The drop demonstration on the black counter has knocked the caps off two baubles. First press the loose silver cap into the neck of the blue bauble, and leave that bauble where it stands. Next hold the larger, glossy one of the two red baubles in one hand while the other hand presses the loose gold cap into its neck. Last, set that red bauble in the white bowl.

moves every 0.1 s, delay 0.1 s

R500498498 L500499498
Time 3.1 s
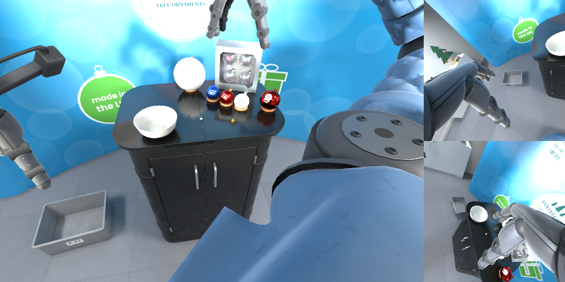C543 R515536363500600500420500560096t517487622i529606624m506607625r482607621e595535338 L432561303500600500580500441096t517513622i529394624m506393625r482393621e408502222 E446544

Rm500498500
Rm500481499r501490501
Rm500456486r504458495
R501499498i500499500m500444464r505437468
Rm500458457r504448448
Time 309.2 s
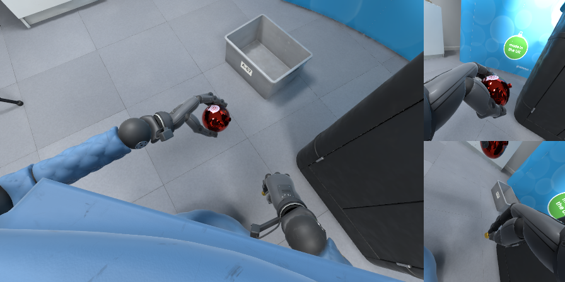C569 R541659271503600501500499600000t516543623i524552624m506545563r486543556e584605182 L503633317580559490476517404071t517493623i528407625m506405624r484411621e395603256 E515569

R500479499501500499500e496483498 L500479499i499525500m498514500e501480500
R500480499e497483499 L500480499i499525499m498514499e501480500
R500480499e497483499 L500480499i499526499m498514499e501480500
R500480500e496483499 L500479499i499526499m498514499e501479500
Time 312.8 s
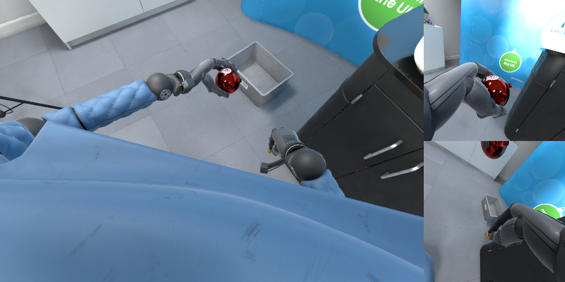C570 R551663303504600500499500600000t516543623i524552624m506545563r486543556e581612207 L512638349580559490477516404071t517493623i528407625m506405625r484411621e408600284 E515569

Re497498500 L500496499i499526499m498514499e500497500
R500497499500500501500 Li499526499m498514499
R500498499 Li499525499m498514499
R500498499500500500500 Li499525499m498514499
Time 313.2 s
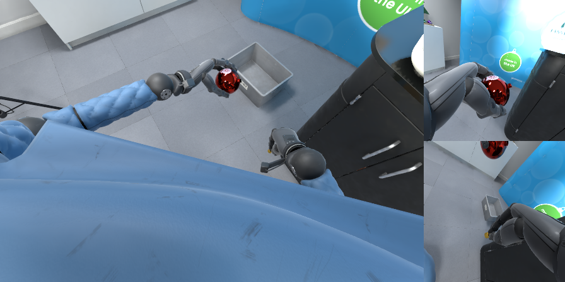C569 R555665302503600500499500600000t516543623i524552624m506545563r486543556e584614206 L516640348580559490477516404071t517493623i528407625m506405624r484411621e412601283 E515569

Li499525499m498514499
Li499525499m498513499
R500495500e494498499 L499494499i499525499m498513499e501497499
R500487500e488492497 L500487499i499525499m498513499e502491497
R500479499e487485496 L500479499i499525500m498514500e503484497
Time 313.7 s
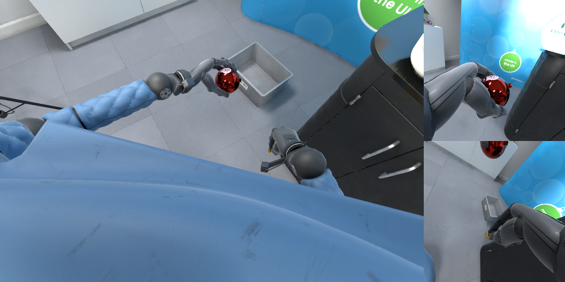C569 R554664303503600500499500600000t516543623i524552624m506545563r486543556e583614206 L516639349580559490477515404071t517493623i528407625m506405624r484411621e412601283 E515569

R500475499e488481497 L500475499i499525500m498514500e503481497
R500476499e489481498 L500475499i499525499m498514499e503480497
R500480499e490481498 L500479499i499526499m498514499e503480498
R500486499e490483498 L500486499i499526499m498514499e503482499
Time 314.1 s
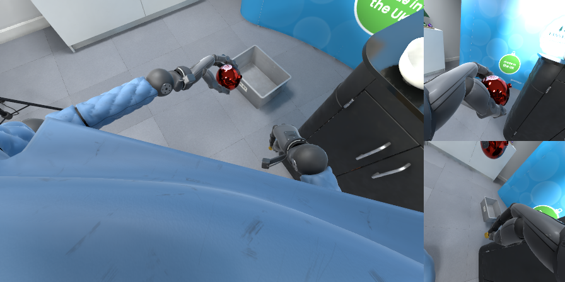C569 R552661310503600500499500600000t516543623i524552624m506545563r486543556e575613211 L514635356580559490476516404071t517493623i528407625m506405625r484411621e411600289 E515569

Re491492499 Li499525499m498514499
R500498499 Li499525499m498514499
Li499525499m498514499
Li499525499m498513499
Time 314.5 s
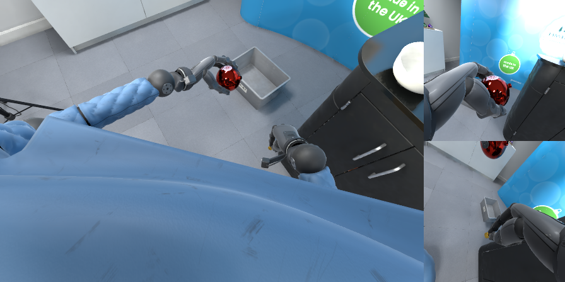C570 R553663307503600500499500600000t516543623i524551624m506545563r486543556e573613208 L514638354580559491477516404071t517493623i528407625m506405624r484411621e412600286 E515569

Li499525499m498513499
Li499525499m498513499 E498499
Li499525500m498514500 E483494
Li499525500m498514500 E456484
Li499525499m498514499 E423472
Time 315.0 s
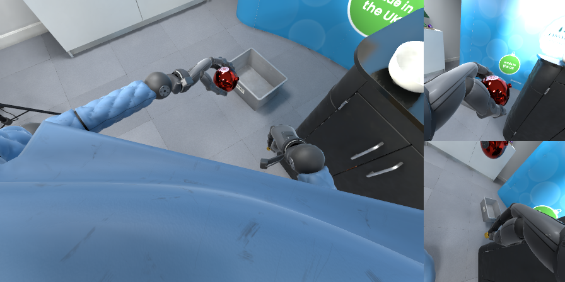C569 R551663308503600500497500600000t516543623i524551624m506545563r486543556e573613209 L512638353580559492479516403071t517493623i528407625m506405624r484411621e411600284 E513568

Li499526499m498514499 E392461
Li499526499m498514499 E369453
Li499525499m498514499 E356448
Li499525499m498514499 E355447
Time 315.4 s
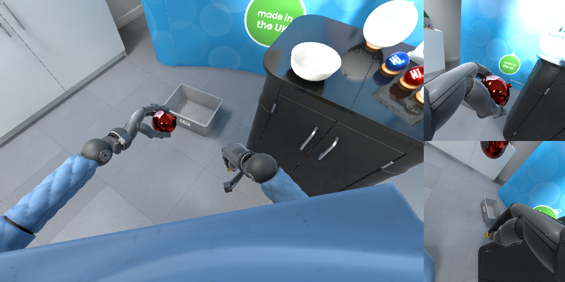C559 R518661321503600501459500591000t516543623i524551624m506545563r486543556e576611238 L465636348577559523517516403071t517493623i528407625m506405624r484411621e398598245 E486558

Rt504508497i499492497 L501498499i499525499m498514499 E366451
Rt505507497i499492496 Li499525499m498513499 E388459
Li499525499m498513499 E418470
Li499525499m498513499 E453483
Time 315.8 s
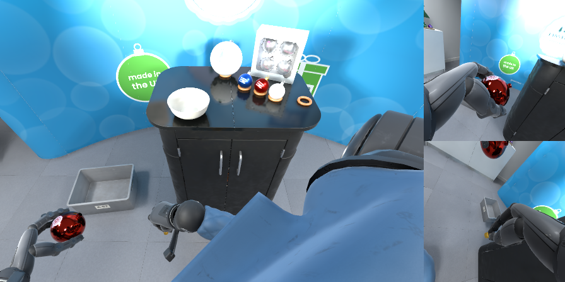C547 R464670312502600503414500551000t517542623i524551624m506545563r486543556e559620277 L404644303550559563570516430071t517493623i528407625m506405624r484411621e409607181 E453546

Rt504507497i500493497 Li499525500m498514500
Rt503507497 Li499525500m498514500
Li499525499m498514499
Rt502507497i499494497 Li499526499m498514499
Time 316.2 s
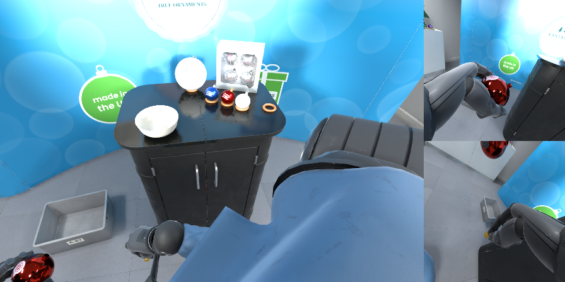C543 R453672306501600503407500537000t518541623i524552624m506545563r486543556e553622287 L396647288539559571580516442071t517493623i528407625m506405625r484411621e420609167 E446544

Li499526499m498514499
Rt502506497 Li499525499m498514499
R501496500t502507497 L501498500i499525499m498514499
R502485503501497502500t503507498i500493497 L503496501501500497500i499525499m498514499
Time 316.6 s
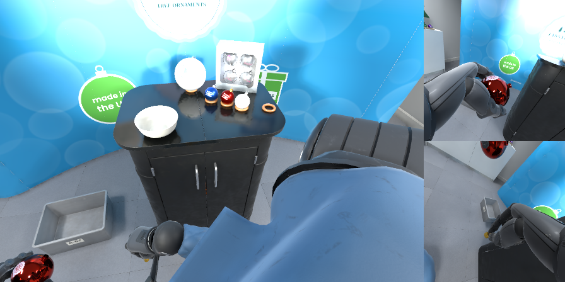C543 R453672306501600503407500537000t517541622i524552624m506545563r486543556e553622287 L396647287539559571580516442071t517493623i528407625m506405624r484411621e420609167 E446544

R503473507501493505500t503508498i499492497 L506493503503499494500i499525499m498513499
R504463510502491507500 L508490505505499492500i499525499m498513499
R504455511502489508500 L510489507506499491500i499525499m498513499
R505452512502488508500t503508498 L509488507506498490500i499525500m498514500
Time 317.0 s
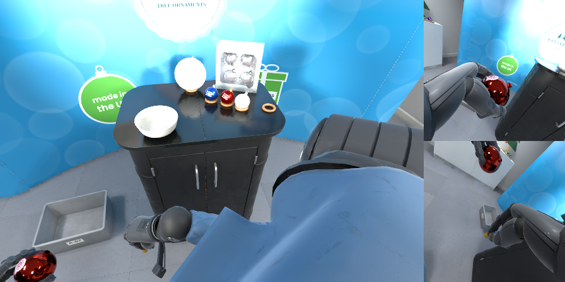C543 R454659309493600505404492526000t517542622i524552624m506545563r486543556e557621293 L398644289544551574582511444071t517493623i528407625m506405624r484411621e420609167 E446544

R505452513502488508500i499491497 L510489507505498489500i499525500m498514500
R504452512502488509500t503507498 L509489507505499490500i499525499m498514499
R502453511502488509500t503509498i499490496 L509489506506499490500i499526499m498514499
R500454510502487509500 L509489506506498490500i499526499m498514499
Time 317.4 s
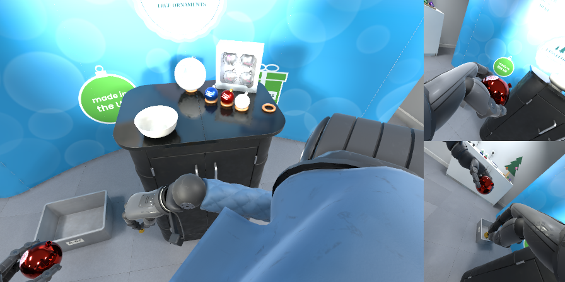C543 R455637315479598506403478507000t517541623i524552624m506545563r486543556e563615309 L402639293549537579584502446071t517493623i528407625m506405624r484411621e421610169 E446544

R498456508502487510500 L510489506506498490500i499525499m498514499
R496459507502487510500 L510488506506499490500i499525499m498514499
R494461506502486509500 L510488507506499490500i499525499m498514499
R492462505502486510500 L510488507506498490500i499525499m498513499
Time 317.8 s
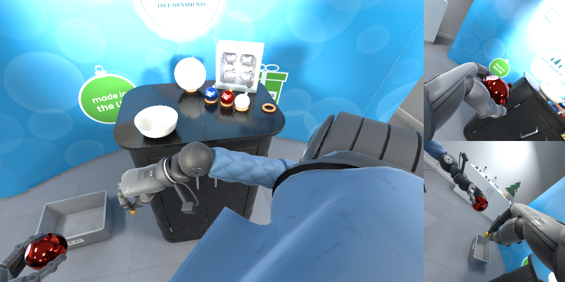C543 R453619318464593504407465487000t517541624i524551624m506545563r486543556e566606324 L406634296552522583585493448071t517493623i528407625m506405624r484411621e421611170 E446544

R492463505502486510500 L513488508505499490500i499525499m498513499
R493463505502486510500e495479524 L514487508505499490500i499525499m498513499
R493464505502487510500 L515485510506498490500i499525500m498514500
R490467503502487510500 L517486511506499490500i499525500m498514500
